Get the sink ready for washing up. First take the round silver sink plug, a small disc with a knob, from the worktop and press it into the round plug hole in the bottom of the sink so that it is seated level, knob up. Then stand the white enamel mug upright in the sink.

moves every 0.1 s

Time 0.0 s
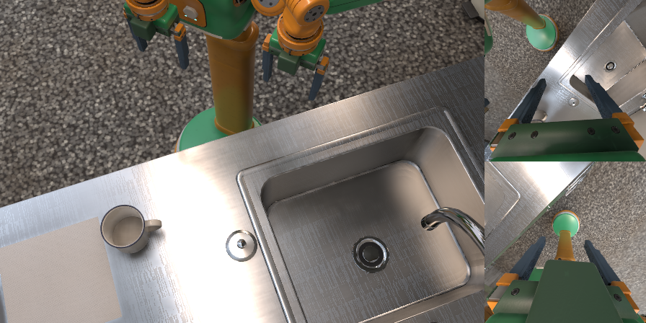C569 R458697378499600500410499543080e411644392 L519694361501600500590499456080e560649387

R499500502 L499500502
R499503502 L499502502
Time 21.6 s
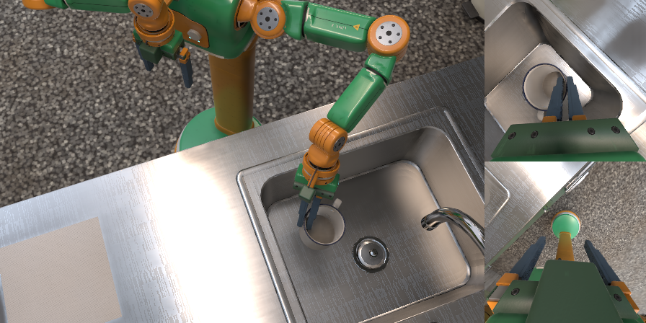C569 R458714378499600500410499544080e410662393 L532752308493588453405509529007e562681378

L506552498501488499500
L503552499500488500500
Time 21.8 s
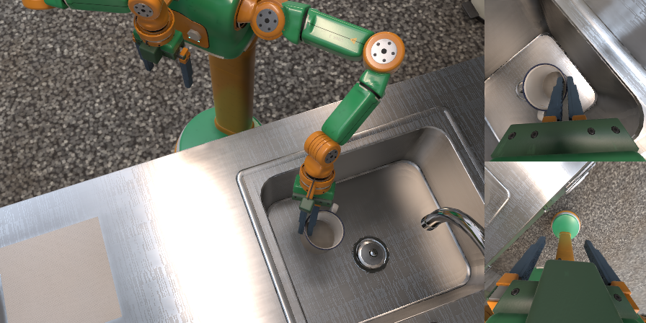C569 R458714378499600500410499543080e410662393 L533764307498588453403509521007e560685374

L501550501500489500500
L500546502500490499500
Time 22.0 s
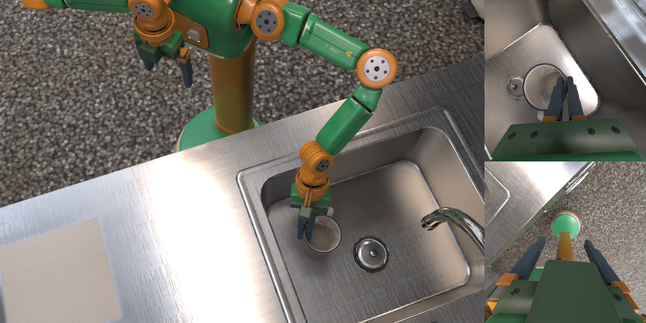C569 R458714378499600500410499544080e410662393 L534774307502588452401509513007e559691370

L499534502500493499500
L498523502500496500500
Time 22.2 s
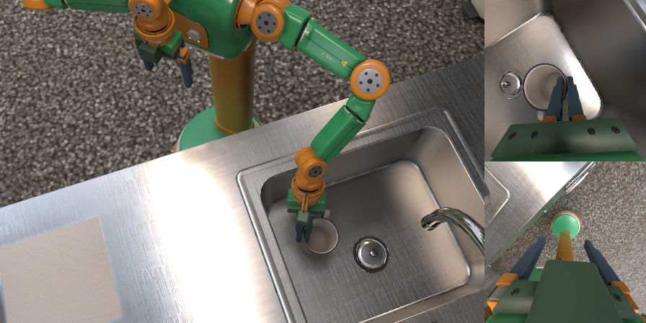C569 R458714378499600500410499543080e410662393 L534780307504588452401509509007e556696367

L498511502
hold
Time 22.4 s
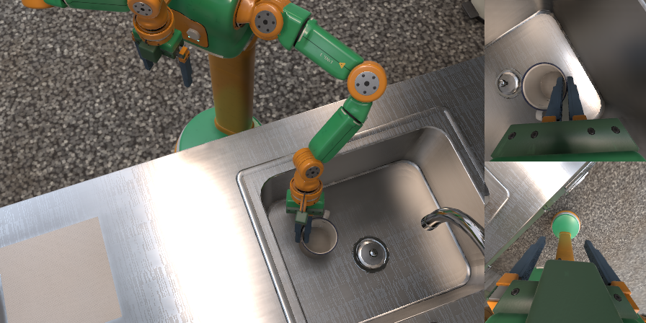C569 R458714379499600500410499544080e411662393 L534782307505588452401510508008e556698367

hold
hold
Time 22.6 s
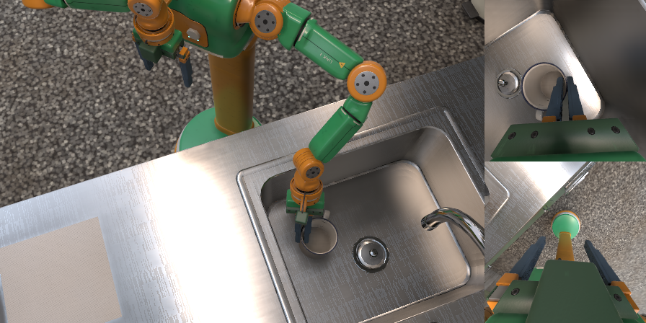C569 R458714378499600500410499544080e411662393 L534782307505588452401509508008e556698367

L500500500500500500500
hold
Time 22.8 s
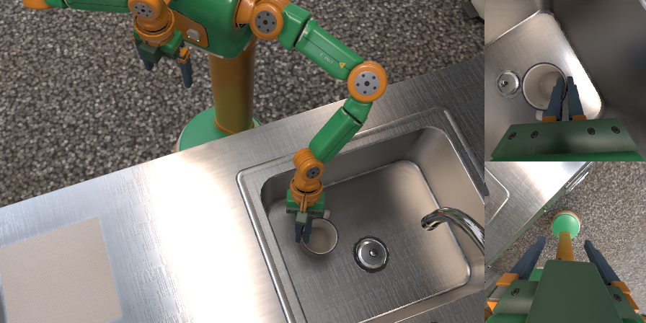C569 R458714378499600500410499544080e411662393 L534782307505588452401510507008e556698367

hold
hold
L500499501500500500500
